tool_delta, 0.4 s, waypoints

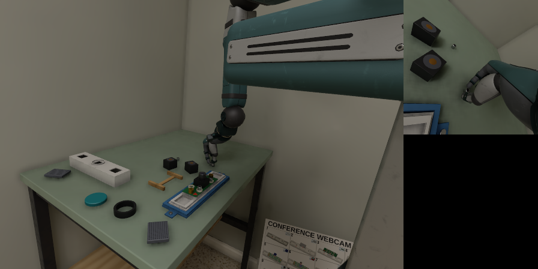R 61 318 760, 9 100 5, -48 0 88, 7, tips 15 31 124, 15 62 126, 7 44 74. Base. Camera 1133, 2 26 96, 100 -8 0

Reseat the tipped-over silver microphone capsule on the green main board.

R500500500500500500493t500504500i501494500m500500499 B500500500
